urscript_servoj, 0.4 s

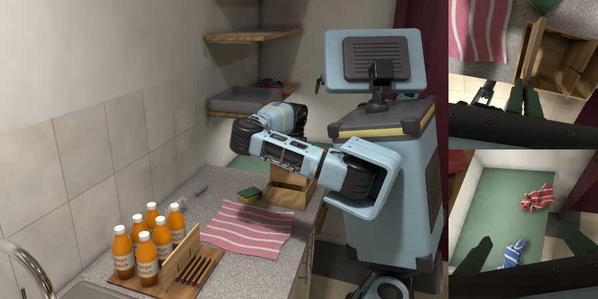R joints 18 121 11 109 87 -85 77, 408 -551 1284, 35 -50 -79, -82 -58 0, 110. L joints 115 12 -88 111 -77 90 -70, 330 -14 1101, -1 1 -100, 19 -98 -1, 5. Torso joints 492. Base. Camera -213 1161 1659, 56 -75 -36, -81 -59 -2
servoj([0.3167, 2.1063, 0.1934, 1.8951, 1.5249, -1.4814, 1.3378]) # right
rq_move(0) # right
servoj([2.0076, 0.2140, -1.5336, 1.9335, -1.3471, 1.5793, -1.2275]) # left
rq_move(243) # left
set_torso([0.492])
set_base([0.000, 0.000, 0.0000])

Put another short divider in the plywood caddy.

servoj([0.3176, 2.1057, 0.1934, 1.8953, 1.5252, -1.4813, 1.3374]) # right
servoj([1.9994, 0.1452, -1.5370, 1.8607, -1.3613, 1.5769, -1.2527]) # left
rq_move(255) # left
set_base([0.000, 0.000, 0.0001])
